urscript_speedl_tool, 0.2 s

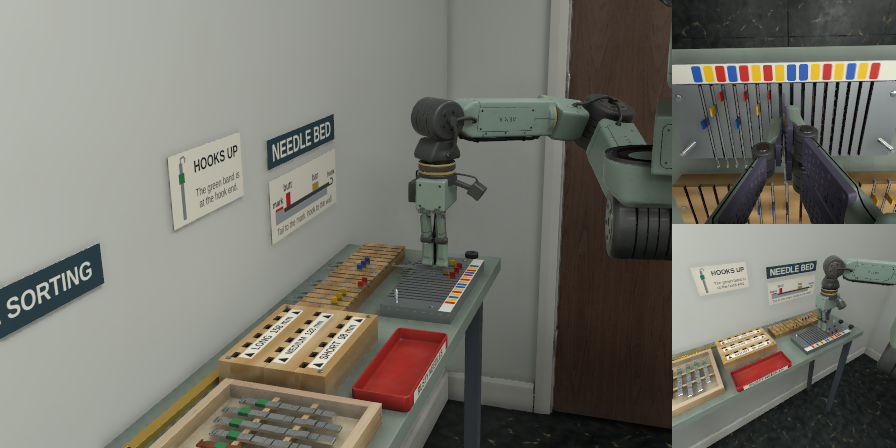R 163 457 1346, -1 100 0, -39 0 -92, 1. Base. Camera 523, -1 28 96, 100 3 0

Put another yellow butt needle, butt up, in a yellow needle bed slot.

speedl(in_tool([0.015, -0.014, 0.039, 0.00, 0.00, 0.00]), a=5)
rq_move(255)
set_base([0.000, 0.000, 0.00])
